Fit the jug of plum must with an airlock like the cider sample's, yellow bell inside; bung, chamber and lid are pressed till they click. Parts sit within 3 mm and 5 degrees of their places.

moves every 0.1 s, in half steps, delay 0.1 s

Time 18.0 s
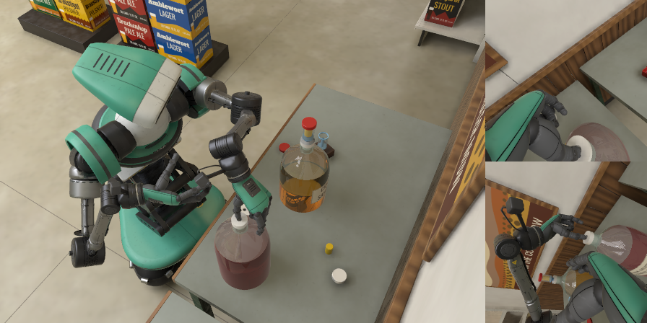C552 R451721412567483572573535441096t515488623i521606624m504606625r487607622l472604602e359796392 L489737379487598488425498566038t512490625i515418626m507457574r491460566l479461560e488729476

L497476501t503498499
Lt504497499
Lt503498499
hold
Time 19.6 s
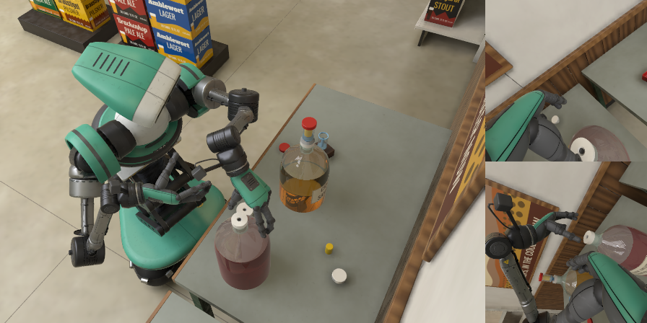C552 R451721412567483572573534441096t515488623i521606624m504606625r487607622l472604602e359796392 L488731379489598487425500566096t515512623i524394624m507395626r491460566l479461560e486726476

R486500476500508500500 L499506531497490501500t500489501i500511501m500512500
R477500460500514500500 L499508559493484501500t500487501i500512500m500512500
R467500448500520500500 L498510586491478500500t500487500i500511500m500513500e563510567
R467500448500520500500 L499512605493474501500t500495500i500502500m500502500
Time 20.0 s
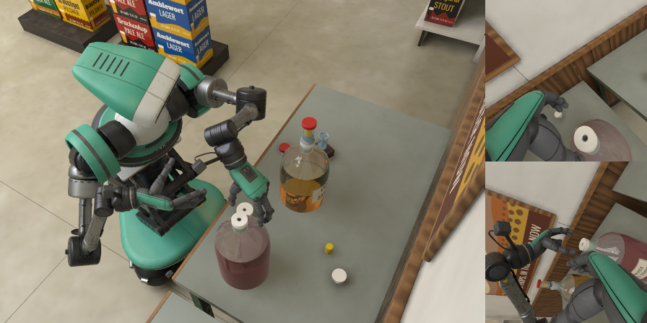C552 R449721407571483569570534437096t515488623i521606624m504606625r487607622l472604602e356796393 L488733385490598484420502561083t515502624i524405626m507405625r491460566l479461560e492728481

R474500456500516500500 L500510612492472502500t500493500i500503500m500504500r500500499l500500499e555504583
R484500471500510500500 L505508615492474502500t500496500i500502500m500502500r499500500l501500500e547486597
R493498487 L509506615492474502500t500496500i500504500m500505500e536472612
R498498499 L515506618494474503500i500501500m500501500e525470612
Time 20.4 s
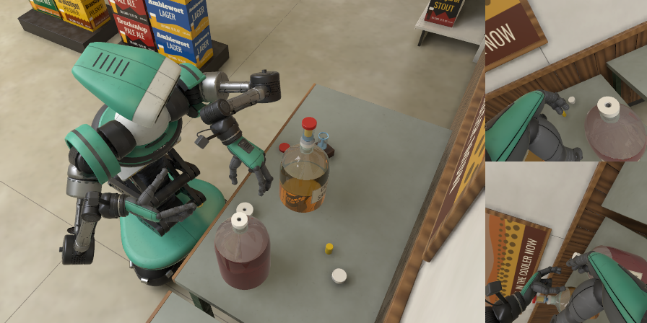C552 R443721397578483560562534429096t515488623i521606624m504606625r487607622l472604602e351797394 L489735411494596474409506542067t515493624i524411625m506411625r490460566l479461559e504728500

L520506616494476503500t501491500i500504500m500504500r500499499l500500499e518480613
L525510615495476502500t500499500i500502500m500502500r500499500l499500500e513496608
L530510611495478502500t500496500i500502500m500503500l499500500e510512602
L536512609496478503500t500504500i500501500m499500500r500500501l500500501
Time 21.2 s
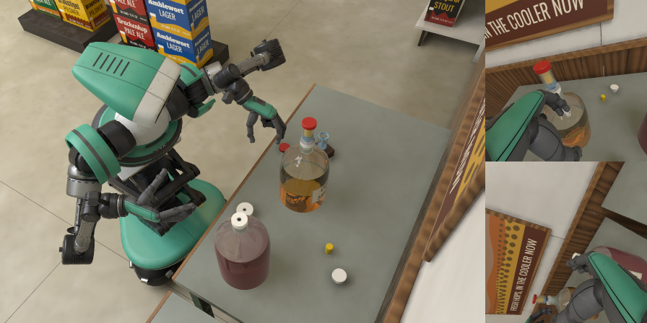C552 R443721397578483560562534429096t515488623i521606624m504606625r487607622l472604602e351797394 L503741456502593463401506509062t515491624i524415625m506414625r490460566l478461560e509732545

L561534591496480503500
L564538586496482503500
L567542581497482501500
L572546577497482501500
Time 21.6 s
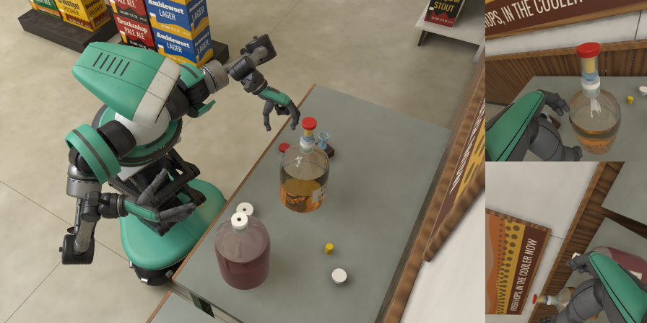C552 R443721397578483560562534429096t515488623i521606624m504606625r487607622l472604602e351797394 L517749475506592460400504495062t515492624i524415625m506414625r490460566l478461560e502742567

L575548571496482503500
L575552567496482503500
L575556562497482501500e452526544
L575560558497482501500e462524531
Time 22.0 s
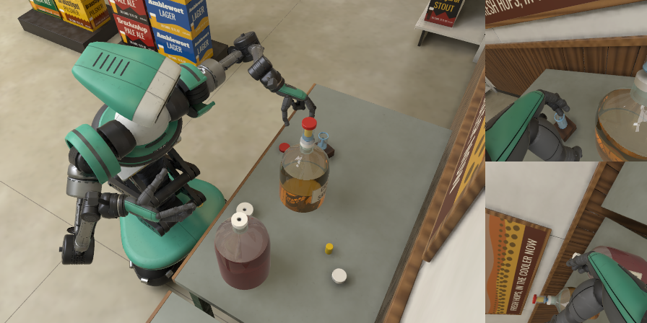C552 R443721397578483560562534429096t515488623i521606624m504606625r487607622l472604602e351797394 L530758488509591459401502484062t515492624i524415625m506414625r490460566l478461560e490750582

L576564553497482501500
L571562546497482501500
L561564538499482502500
L547554526500482500500
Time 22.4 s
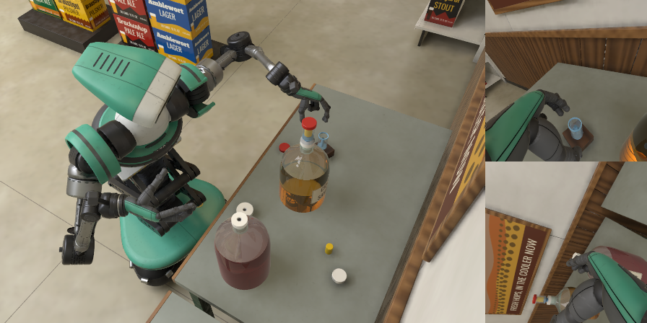C552 R443721397578483560562534429096t515488623i521606624m504606625r487607622l472604602e351797394 L546771500513590458404500471062t515492624i524415625m506414625r490460566l478461560e482753588

L529544514500484500500
L513528505500490500500
L503512502
L500502500500498500500
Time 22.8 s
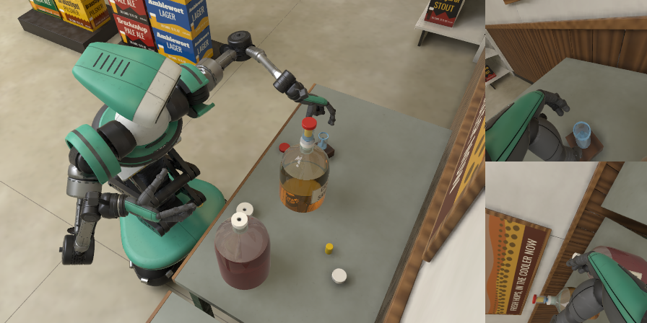C552 R443721397578483560562534429096t515488623i521606624m504606625r487607622l472604602e351797394 L554781504517590460408500461062t515492624i524415625m506414625r490460566l478461560e482752588

hold
hold
L506518485t500495500i500505500m500505500
L510536469
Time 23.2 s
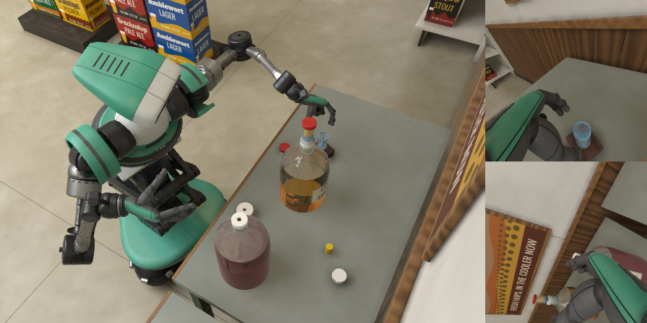C552 R443721397578483560562534429096t515488623i521606624m504606625r487607622l472604602e351797394 L554781503517590460408500461062t515491624i524415625m506414625r490460566l478461560e482752588

L510546469t500495500i500505500m500505500
L506544481t500496500i500505500m500505500
L502532492t500496500i500505500m500505500
L501520498t500496500i500505500m500505500
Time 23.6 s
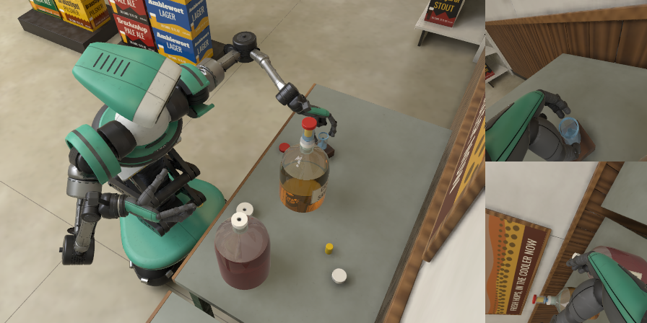C552 R443721397578483560562534429096t515488623i521606624m504606625r487607622l472604602e351797394 L556790498517590460408499461051t515486624i524420625m506420625r490460566l478461560e486752585

L500510500t500496500i500505500m500505500
Lt500496500i500505500m500505500
L500500500t500496500i500505500m500505500
Lt500496500i500505500m500505500
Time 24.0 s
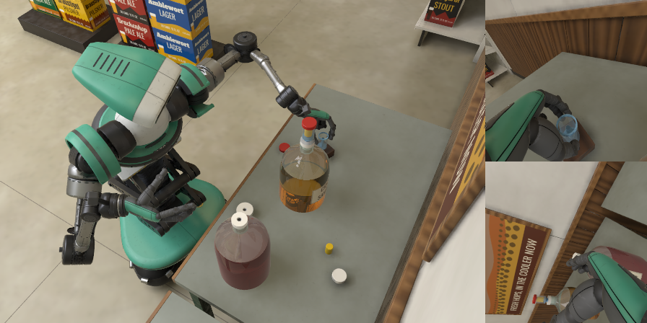C552 R443721397578483560562534429096t515488623i521606624m504606625r487607622l472604602e351797394 L556793498517590460408499461039t515481624i523428625m506427625r490460566l478461560e487751585

Lt500496500i500505500m500505500
Lt500496500i500505500m500505500
Lt499500500i500505500m501500500
Li500505500m500499500
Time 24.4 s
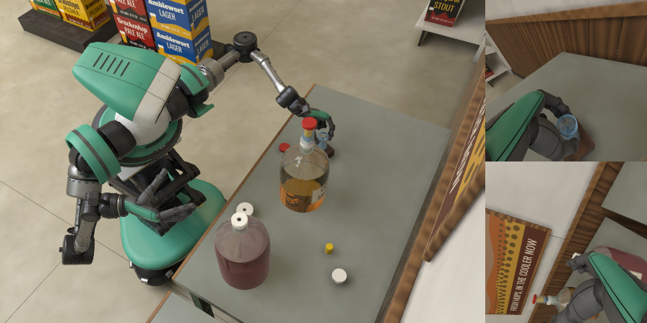C552 R443721397578483560562534429096t515488623i521606624m504606625r487607622l472604602e351797394 L556793498517590460408500461031t515479625i524433626m506432626r490460566l478461560e487751585

Lt500494499i500502499m500503499r500500499l501500499
Lt501486497i499504498m499507498r500500497l501500498
L500498500i499503498m500506498l501500497
L500486500i499505499m500506498r500500497
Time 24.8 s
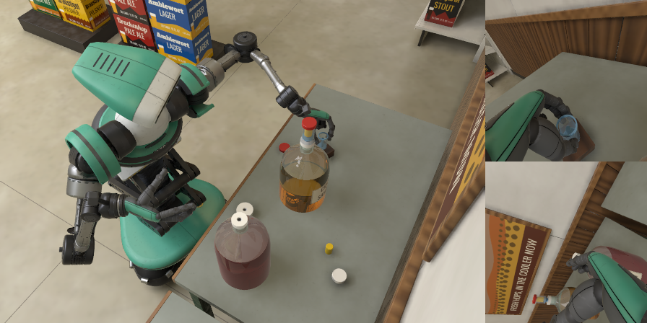C552 R443721397578483560562534429096t515488623i521606624m504606625r487607622l472604602e351797394 L556793498517590460408499461030t515478624i524434625m506432625r490460565l479461559e487751585

L498470499t501487498r500500497l501500497
L496452500500504500500m500507498r500500497
L491440500502510501500t501487497i499506498r500500497l501500498e500506500
L472430496503516504500r500500497l500500498
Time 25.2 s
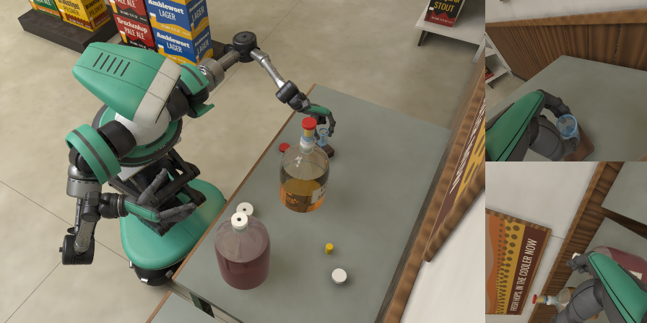C552 R443721397578483560562534429096t515488623i521606624m504606625r487607622l472604602e351797394 L555786498516590460407500462029t515477625i523434625m507432625r490460561l479461555e487751585

L451426489503522504500t501486497l500500498
L432424483501524503500r500499497l500500498
L422426475501522503500t501484496i499507498m499508497l500499498
L419432469501522503500t502483496i499508498m499509497
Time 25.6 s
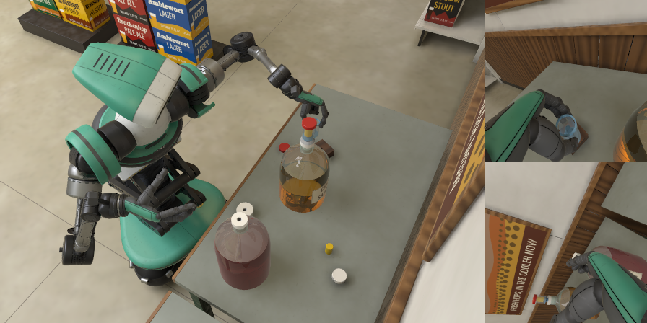C552 R443721397578483560562534429096t515488623i521606624m504606625r487607622l472604602e351797393 L546772495509591459403498475029t515477624i523434625m507432625r490460559l479461553e486752585

L418436462501522503500r500499499
L420438455501522503500r500499499l500499499
L421440449501522503500t501483496
L424442444499522502500
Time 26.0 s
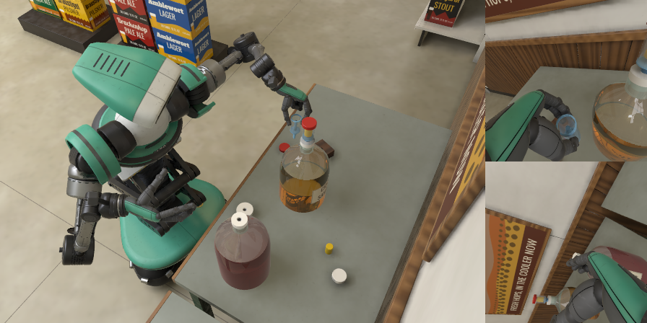C552 R443721397578483560562534429096t515488623i521606624m504606625r487607622l472604602e351797393 L527756487501591459400497492029t516477624i523434625m506432625r490458557l478459551e489750582

L428444437499522502500t500483496r499499499l500499500
L432446428499522502500
L438448422499524502500e543456426
L444452419499524502500
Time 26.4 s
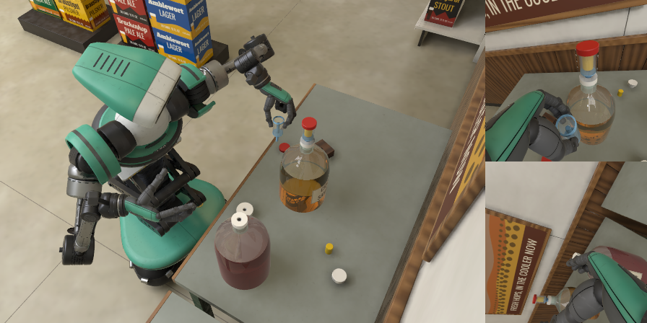C552 R443721397578483560562534429096t515488623i521606624m504606625r487607622l472604602e351797393 L513746475494591459400497506029t516477624i523434625m506432625r490458556l478458551e500744570

L449452415497522501500
L455458409497522501500
L461458405497522501500
L468460402497524501500
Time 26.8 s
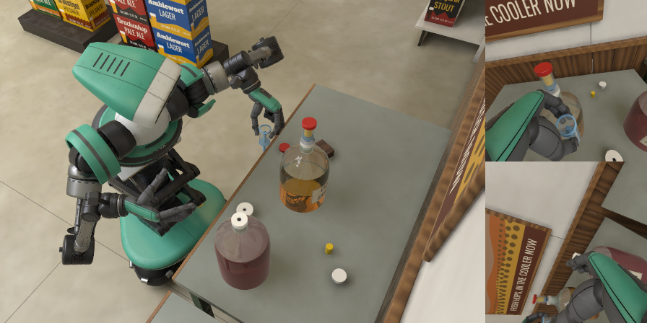C552 R443721397578483560562534429096t515488623i521606624m504606625r487607622l472604602e351797394 L501735454486591460403496525029t516477624i523434625m506432625r490458556l478458551e507734552

L471462399498524499500e508466415
L477466398497522498500e501468416
L482466396497522498500e495470415
L485468395497522498500
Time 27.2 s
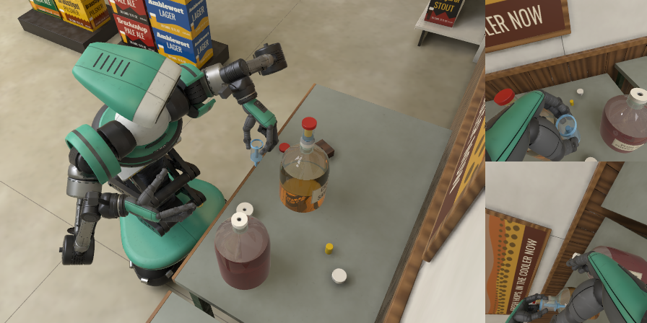C552 R443721397578483560562534429096t515488623i521606624m504606625r487607622l472604602e351797394 L495728433480591463409496541029t516477624i523434625m506432625r490458556l478458551e509727533

L488468395497522498500
L490468394497520498500
L491470397497520498500
L492472404495520497500
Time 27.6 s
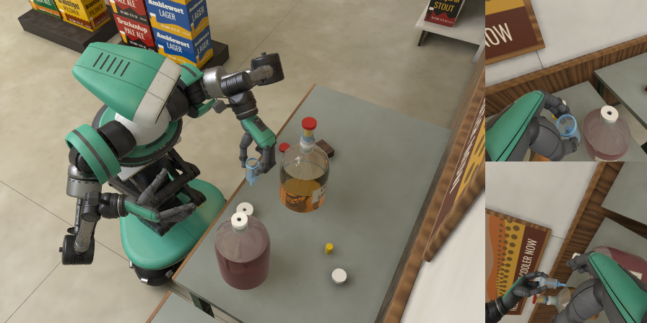C552 R443721397578483560562534429096t515488623i521606624m504606625r487607622l472604602e351797394 L492721410475590466416497555029t516477624i523434625m506432625r490458556l478458551e506722514

L494476416495518497500
L496480436497512498500
L496484457498508499500
L498490478
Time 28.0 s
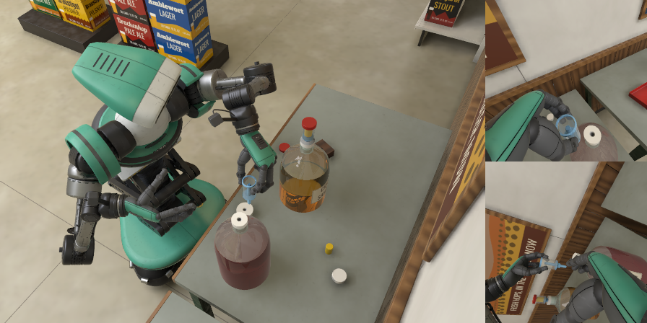C552 R443721397578483560562534429096t515488623i521606624m504606625r487607622l472604602e351797394 L490717394472590468423499564029t516477624i523434625m506432625r490458556l478458551e500719499

L501496494
hold
L502500501497500501500
Lt499483496
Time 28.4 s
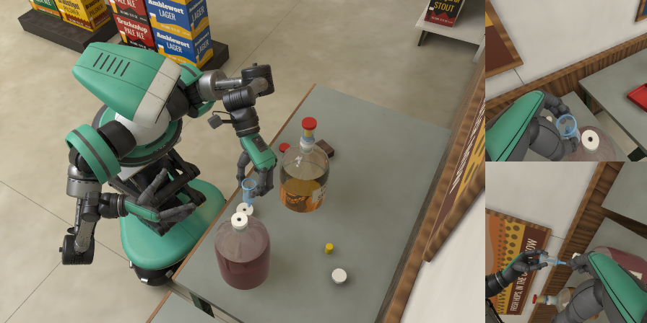C552 R443721397578483560562534429096t515488623i521606624m504606625r487607622l472604602e351797394 L490716392472590467424500565029t516477624i523434625m506432625r490458556l478458551e498718496

hold
hold
hold
L501498503
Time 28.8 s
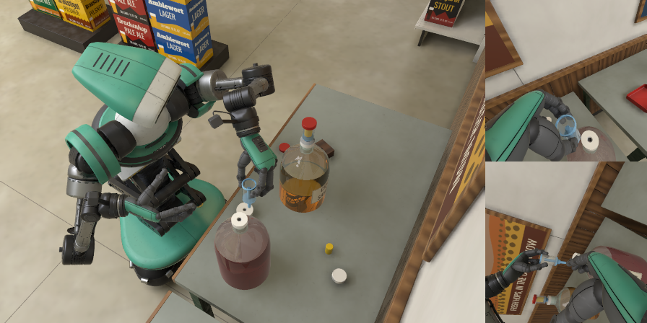C552 R443721397578483560562534429096t515488623i521606624m504606625r487607622l472604602e351797394 L490716392471590467424500565029t514477624i523435625m506432625r490458556l478458551e498719496

L501496503
hold
hold
hold
L484502484502500497500
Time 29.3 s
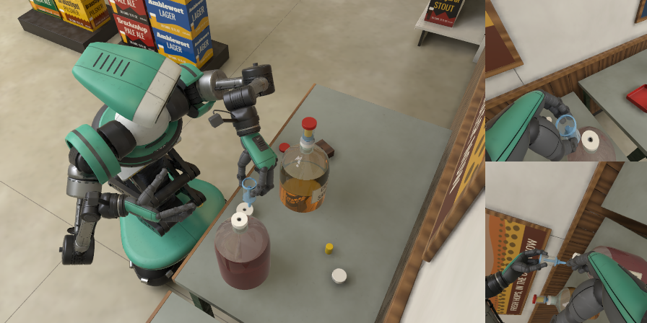C552 R443721397578483560562534429096t515488623i521606624m504606625r487607622l472604602e351797394 L490716392471590467424500565029t514477624i523435625m506432625r490458556l478458551e498718496

L466504470506500494500
L460506464507500492500t502483496m500509496
L466506470506500494500
L480508482
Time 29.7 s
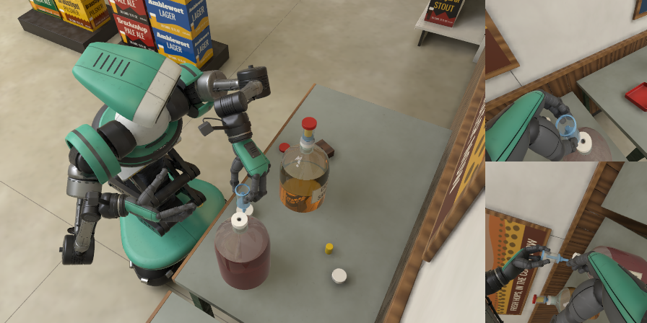C552 R443721397578483560562534429096t515488623i521606624m504606625r487607622l472604602e351797394 L485717388474592470424500565029t514477624i523435625m506432625r490458556l478458551e494716491

L490510492501500498500
L497512496
L498512499
L498512499
